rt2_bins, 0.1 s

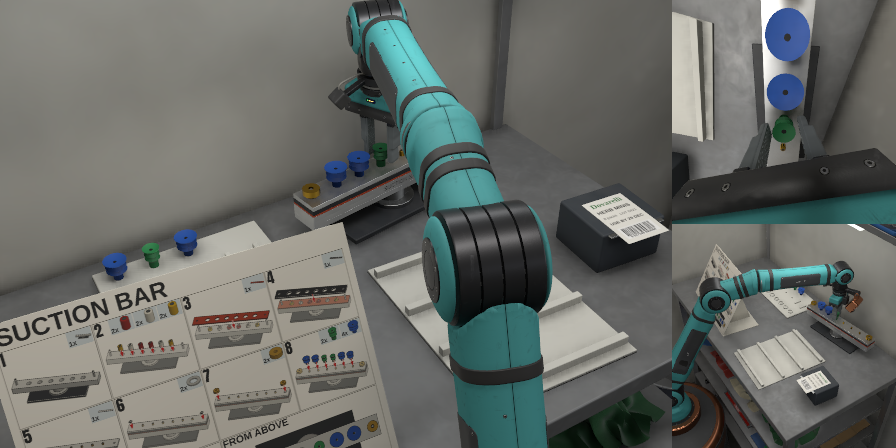R 769 -436 118, 0 -2 -100, 98 20 0, 37. Base. Camera -123 393 849, 63 -51 -59, -65 -76 -4

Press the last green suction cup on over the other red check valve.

0 129 135 138 128 128 128 162 128 128 128
